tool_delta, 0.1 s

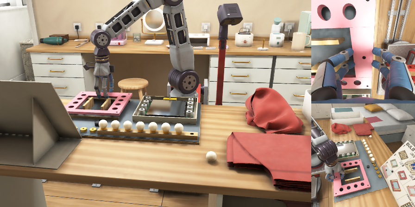R -244 461 1297, 0 100 0, 16 0 99, 43, tips 18 -30 146, 18 29 146, -18 29 146, -18 -29 146. Base. Camera 1314, -1 37 93, 100 2 0

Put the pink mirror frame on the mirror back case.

R473497470500500500485t501524492i500465486m500466487r500535486 B500500500
